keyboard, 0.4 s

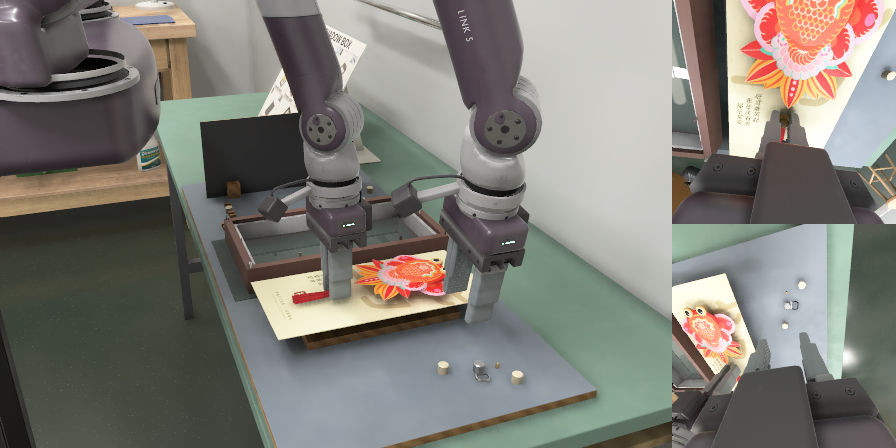R 150 398 633, -5 99 13, 32 14 -94, 44. L 2 457 754, 3 100 -5, 35 -5 -93, 14. Base. Camera 524, 0 44 90, 100 0 0

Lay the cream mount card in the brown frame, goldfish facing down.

R> a52 r33 w36 i15 j5 L> a1 r15 w4 k12 l5 x14
